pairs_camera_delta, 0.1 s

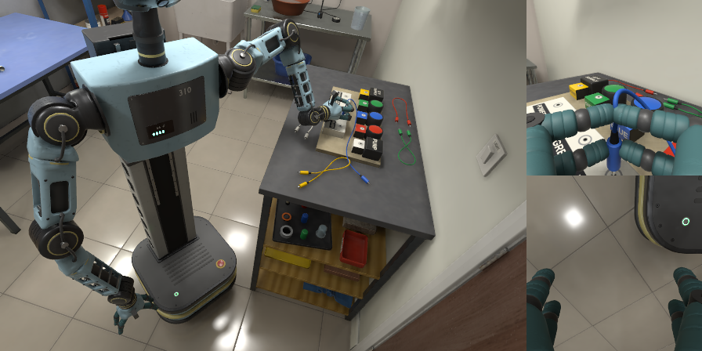R -464 510 1070, -9 69 72, 76 -41 50, 112, tips 19 -66 131, 19 66 131, -19 66 131, -19 -66 131. L 360 -297 1238, 83 -32 46, 55 64 -54, 0, tips 19 5 107, 19 -6 107, -19 -11 108, -19 11 108. Base. Camera 1612, 9 -69 -72

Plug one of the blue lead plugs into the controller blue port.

R: position x=+0 y=+0 z=+0 thumb thumb_x=+0 thumb_y=+0 thumb_z=+0 index index_x=+0 index_y=+0 index_z=+0 middle middle_x=+0 middle_y=+0 middle_z=+0 ring ring_x=+0 ring_y=+0 ring_z=+0 | L: position x=+0 y=+4 z=+4 rotation rx=-0.1 ry=+0.0 rz=+0.0 grip=+1 thumb thumb_x=+0 thumb_y=-10 thumb_z=-8 index index_x=+0 index_y=+15 index_z=-14 middle middle_x=+0 middle_y=+18 middle_z=-15 ring ring_x=+0 ring_y=-18 ring_z=-15 | base forward=+0 left=+0 turn_left=+0.0
